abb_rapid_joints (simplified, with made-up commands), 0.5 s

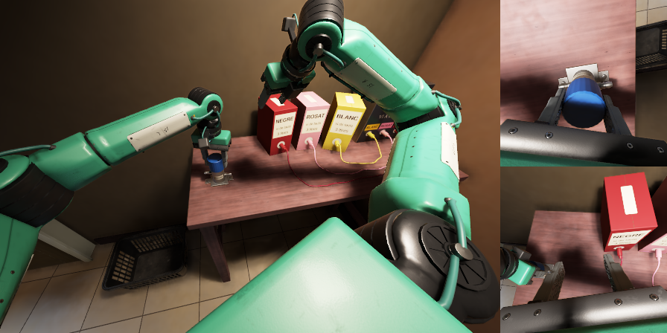R joints 102 74 -62 129 -96 102 59, 482 -367 288, 59 -9 -80, -14 -99 1, 59. L joints 93 -9 -85 71 -88 95 -143, 549 -193 88, 0 0 -100, 68 73 0, 53. Torso joints 531. Head -34 43. Camera 123 -49 477, 60 -41 -69, -56 -83 0
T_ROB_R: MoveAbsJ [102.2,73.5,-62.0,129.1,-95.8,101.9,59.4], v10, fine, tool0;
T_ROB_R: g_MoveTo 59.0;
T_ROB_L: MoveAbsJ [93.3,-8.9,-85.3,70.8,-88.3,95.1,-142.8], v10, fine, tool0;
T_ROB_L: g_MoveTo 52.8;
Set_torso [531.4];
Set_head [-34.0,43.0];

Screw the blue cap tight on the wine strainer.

T_ROB_L: MoveAbsJ [93.3,-9.0,-85.3,70.9,-88.2,95.2,-144.9], v10, fine, tool0;
T_ROB_L: g_MoveTo 72.2;
